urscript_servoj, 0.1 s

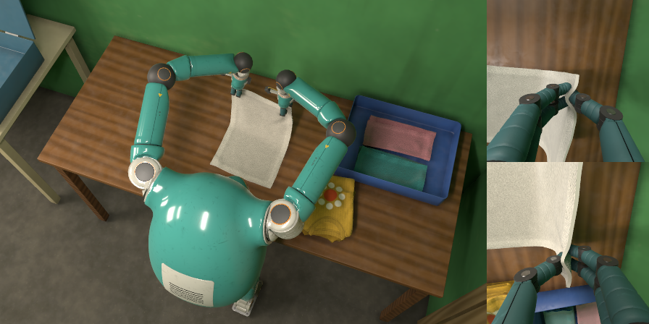R joints 113 45 -91 82 -81 75 -120, 569 -81 180, 14 0 -99, 99 0 14, 0, tips 0 -6 145, 12 5 147, -12 4 147. L joints 122 43 -104 77 -76 77 57, 583 126 193, 13 18 -98, 99 1 14, 0, tips 0 8 146, 12 -3 147, -12 -4 147. Torso joints 454. Base. Camera -453 -337 1775, 42 19 -89, 35 -94 -3
servoj([1.9754, 0.7841, -1.5933, 1.4355, -1.4213, 1.3098, -2.0954]) # right
rq_move(255) # right
set_thumb([0.000, -0.006, 0.145]) # right
set_index([0.012, 0.005, 0.147]) # right
set_middle([-0.012, 0.004, 0.147]) # right
servoj([2.1208, 0.7441, -1.8229, 1.3472, -1.3300, 1.3449, 0.9876]) # left
rq_move(255) # left
set_thumb([0.000, 0.008, 0.146]) # left
set_index([0.012, -0.003, 0.147]) # left
set_middle([-0.012, -0.004, 0.147]) # left
set_torso([0.454])
set_base([0.000, 0.000, 0.0000])

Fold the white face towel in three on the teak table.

servoj([1.9274, 0.7313, -1.6072, 1.3446, -1.4769, 1.2582, -2.1301]) # right
rq_move(254) # right
set_thumb([0.000, 0.018, 0.131]) # right
set_index([0.012, -0.014, 0.136]) # right
set_middle([-0.012, -0.016, 0.136]) # right
servoj([2.0645, 0.6905, -1.8383, 1.2576, -1.3799, 1.2869, 0.9672]) # left
set_thumb([0.000, -0.018, 0.131]) # left
set_index([0.012, 0.017, 0.136]) # left
set_middle([-0.012, 0.017, 0.136]) # left
